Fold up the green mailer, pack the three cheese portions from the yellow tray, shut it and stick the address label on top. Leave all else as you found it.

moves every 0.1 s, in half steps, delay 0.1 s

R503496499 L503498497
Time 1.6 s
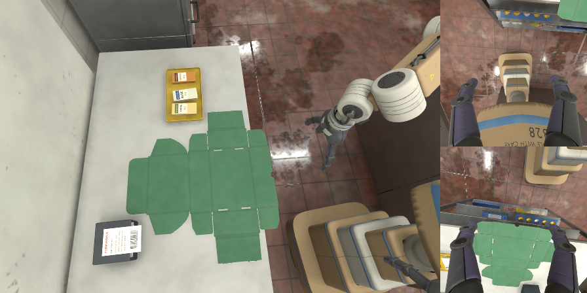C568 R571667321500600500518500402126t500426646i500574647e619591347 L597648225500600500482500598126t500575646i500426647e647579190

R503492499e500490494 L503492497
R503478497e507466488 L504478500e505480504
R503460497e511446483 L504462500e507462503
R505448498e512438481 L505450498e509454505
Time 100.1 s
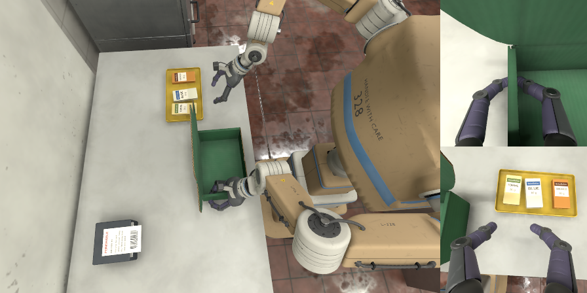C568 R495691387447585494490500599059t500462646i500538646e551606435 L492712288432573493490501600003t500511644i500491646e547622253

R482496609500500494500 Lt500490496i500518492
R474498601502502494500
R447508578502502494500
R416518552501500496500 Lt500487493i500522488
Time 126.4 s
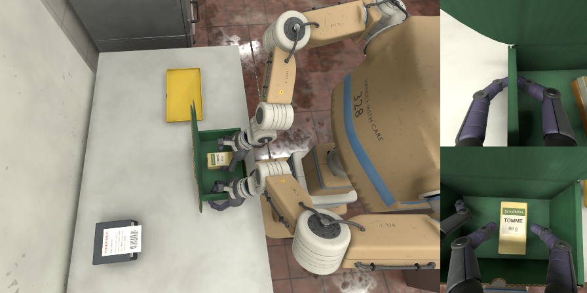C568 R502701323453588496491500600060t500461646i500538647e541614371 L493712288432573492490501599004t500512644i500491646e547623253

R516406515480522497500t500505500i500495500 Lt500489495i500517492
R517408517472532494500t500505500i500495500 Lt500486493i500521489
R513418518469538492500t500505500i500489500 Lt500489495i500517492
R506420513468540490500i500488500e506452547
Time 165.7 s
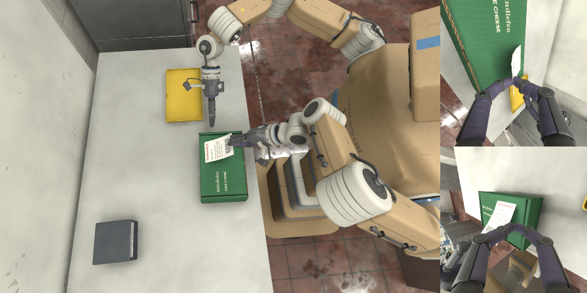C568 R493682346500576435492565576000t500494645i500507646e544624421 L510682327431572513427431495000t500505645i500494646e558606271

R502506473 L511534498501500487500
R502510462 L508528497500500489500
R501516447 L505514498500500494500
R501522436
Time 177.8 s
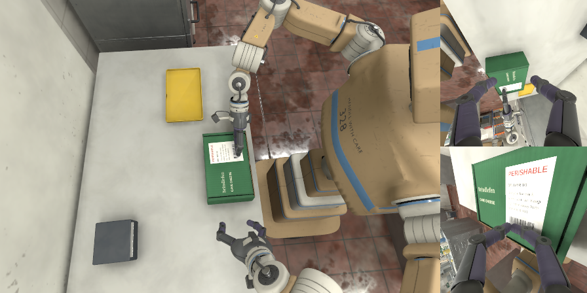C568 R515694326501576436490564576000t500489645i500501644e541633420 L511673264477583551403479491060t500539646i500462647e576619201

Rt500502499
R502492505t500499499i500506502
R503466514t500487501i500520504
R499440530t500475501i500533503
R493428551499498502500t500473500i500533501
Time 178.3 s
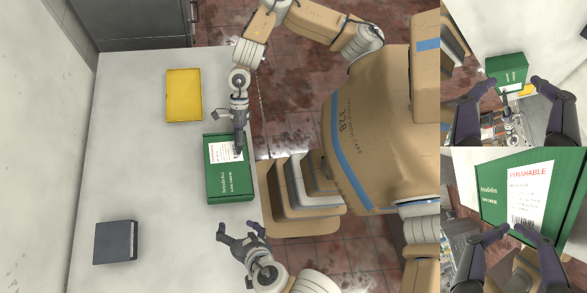C568 R515690328502576436490564576014t500481646i500512647e542632421 L511673263478583551403479491060t500539646i500462647e576619201

R486432570502500505500t500483499
R478440586507500509500i500511499
R473450594509500510500t500499500i500503499
R466462601510502512500
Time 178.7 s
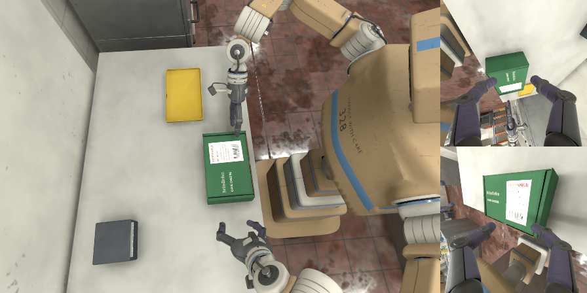C568 R511677343498578438487562578063t500460646i500539647e548624429 L511673264477583551403479491060t500539646i500462647e576619201

R465474602511502515500e533470532
R466484601513502516500t500501500
R473488582510500512500
R487494540506500507500t500501500i500499500
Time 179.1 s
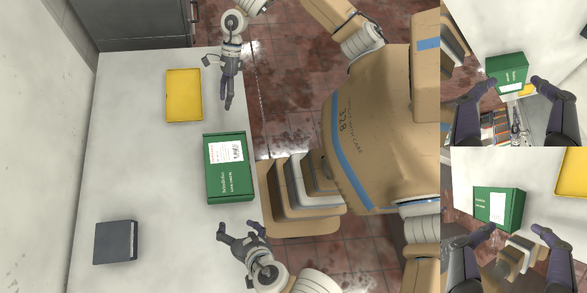C568 R503672365489582444482554582062t500460646i500539646e555618438 L511673264477583551403479491060t500539646i500462647e576619201

hold
hold
R503498499
hold
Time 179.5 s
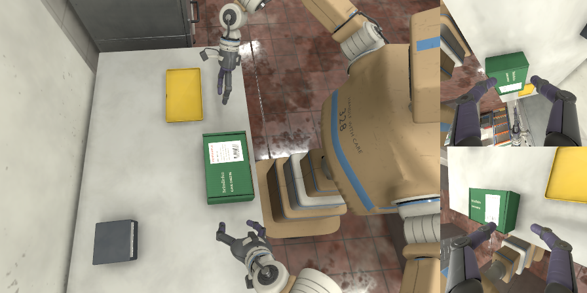C568 R502672367487583445481552583061t500461646i500538646e556617439 L511673264477583551403479491060t500539646i500462647e576619201

hold
hold
hold
hold
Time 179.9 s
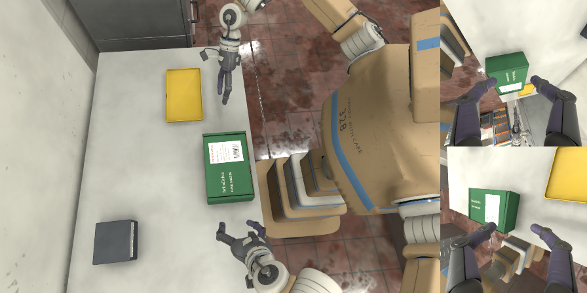C568 R502672367487583445481552583061t500461646i500538646e556617439 L511673264477583551403479491060t500539646i500462647e576619201

hold
hold
hold
hold
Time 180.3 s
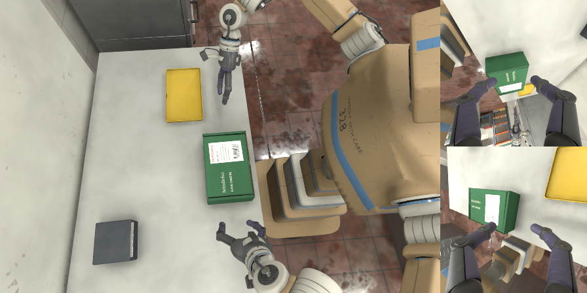C568 R502672367487583445481552583061t500461646i500538646e556617439 L511673264477583551403479491060t500539646i500462647e576619201

done
